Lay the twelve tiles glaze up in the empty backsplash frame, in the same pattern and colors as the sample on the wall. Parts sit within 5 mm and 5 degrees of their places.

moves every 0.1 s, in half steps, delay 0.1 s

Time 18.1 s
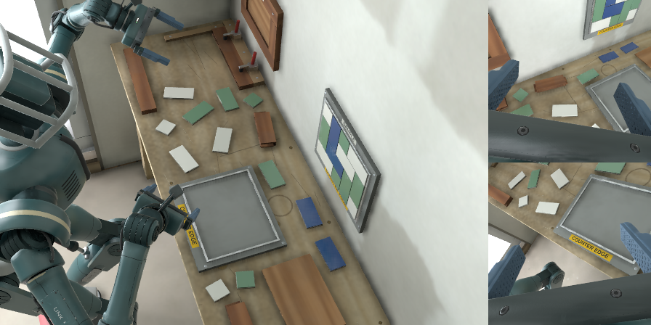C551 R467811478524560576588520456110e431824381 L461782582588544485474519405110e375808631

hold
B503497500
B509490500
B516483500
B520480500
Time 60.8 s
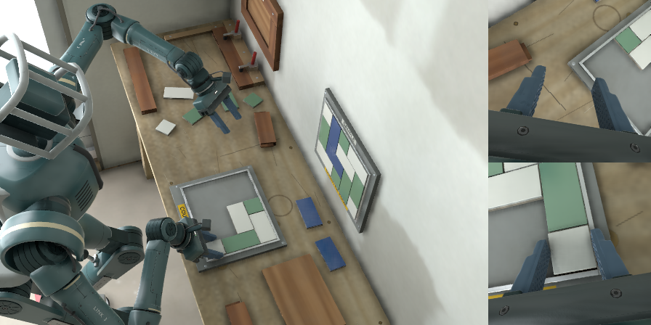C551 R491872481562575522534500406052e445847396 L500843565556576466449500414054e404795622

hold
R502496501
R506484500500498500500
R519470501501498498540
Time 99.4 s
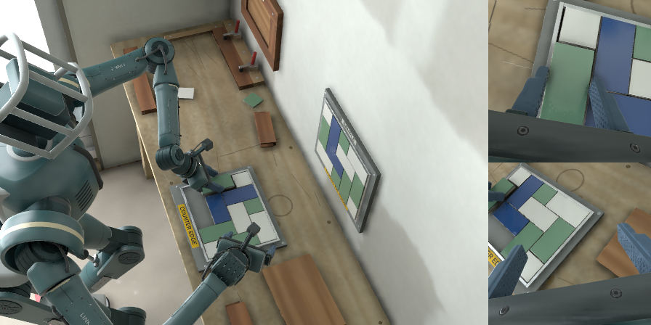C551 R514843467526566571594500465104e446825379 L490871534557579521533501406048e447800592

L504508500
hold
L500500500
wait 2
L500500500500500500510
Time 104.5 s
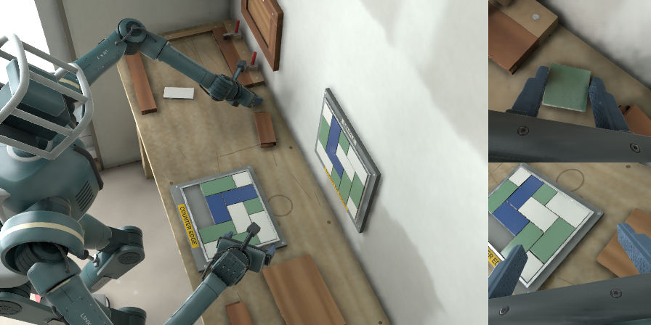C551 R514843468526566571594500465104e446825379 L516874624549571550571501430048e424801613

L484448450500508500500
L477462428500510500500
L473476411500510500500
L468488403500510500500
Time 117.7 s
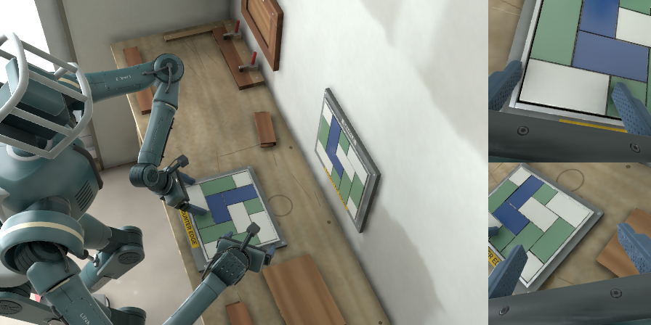C551 R514843467526566571594500465104e446825379 L475873522561576522534500406104e454803579

L499486502
L496466500500500500506e500474500
L487444499
L477428499
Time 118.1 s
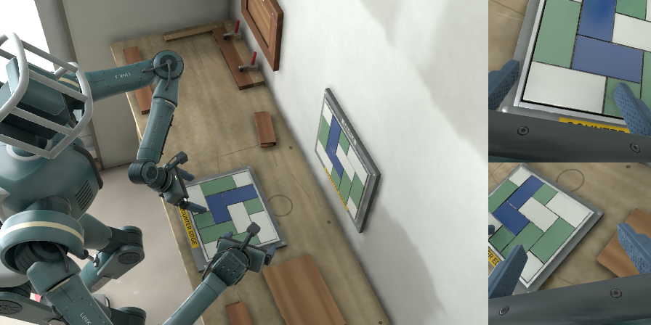C551 R514842467526566571594500465104e446825379 L475868522561576522534500406110e454800579

L465420501
L457416500e497438497
L457424500e495414485
L460436499e491410479
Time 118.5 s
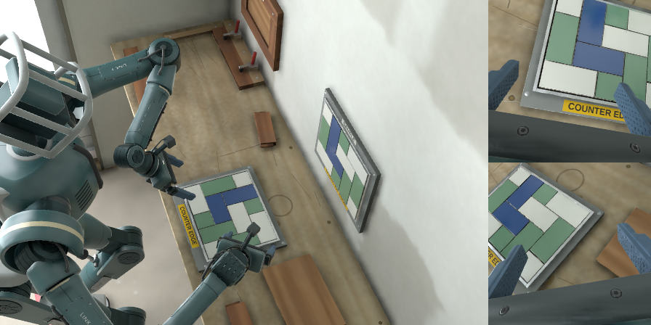C551 R514843467526566571594500466104e446825379 L467850522561576521533500406110e453790580

L468454500e491436485
L478472500e491456490
L489488500e495474491
L496496498
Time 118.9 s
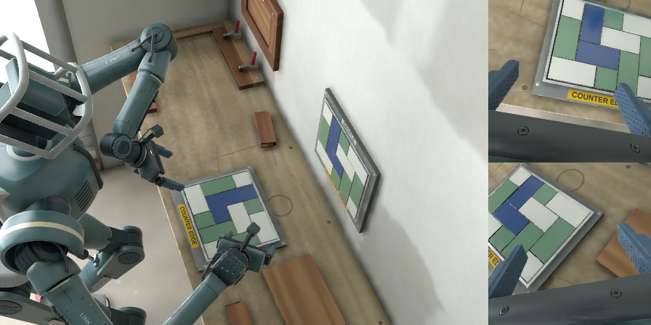C551 R514843468526566571594500466104e446825379 L461842522561576522534500406110e451775577

hold
hold
hold
hold
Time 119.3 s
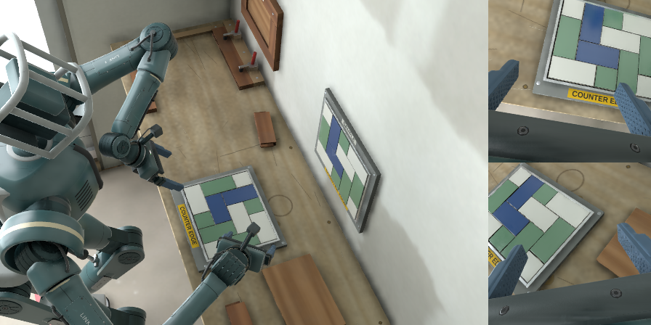C551 R514842467526566571594500466104e446825379 L461841522561576522534500406110e451774576

hold
hold
hold
hold
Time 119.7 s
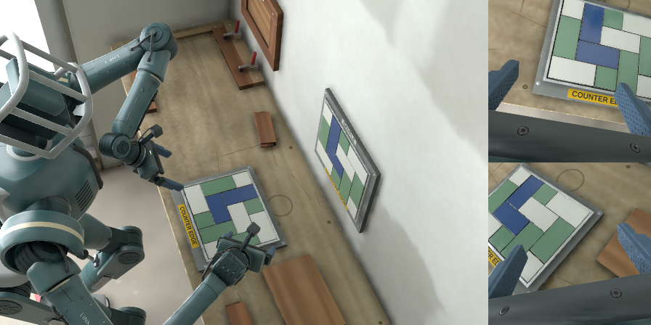C551 R514843467526566571594500465104e446825379 L461841522561576522534500406110e451774576

done
